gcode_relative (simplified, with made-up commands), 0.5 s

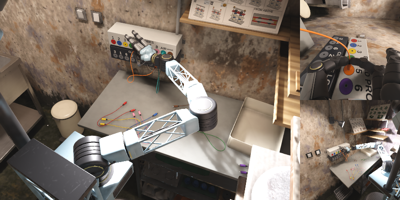R 802 299 353, 20 97 -13, -2 13 99, 1, tips 0 -15 157, 30 110 169, 0 9 159, -30 107 171. Base. Camera -249 -486 1239, 59 37 -72, 52 -85 -2

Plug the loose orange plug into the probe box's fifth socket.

G91 G1 X5.1 Y-6.3 Z1.1 A0.0 B0.0 C0.0 S0.0
M100 (thumb) 0.0 1.6 -1.2
M100 (index) 0.0 -6.3 3.6
M100 (middle) 0.0 -1.7 -1.2
M100 (ring) 0.0 -2.2 1.8
